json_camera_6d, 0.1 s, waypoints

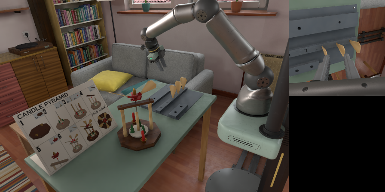R 111 -173 1211, 42 73 54, 53 -68 50, 28. Base. Camera 642, -7 -87 -48
{"arm": {"position": [0.111, -0.173, 1.211], "rotation": [-0.734, -0.073, 0.675, 0.529, -0.684, 0.502], "gripper": 0.028}, "base": [0.000, 0.000, 0.000]}

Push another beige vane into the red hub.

{"arm": {"position": [0.142, -0.147, 1.215], "rotation": [-0.790, -0.232, 0.568, 0.597, -0.506, 0.623], "gripper": 0.028}, "base": [0.000, -0.001, 0.000]}
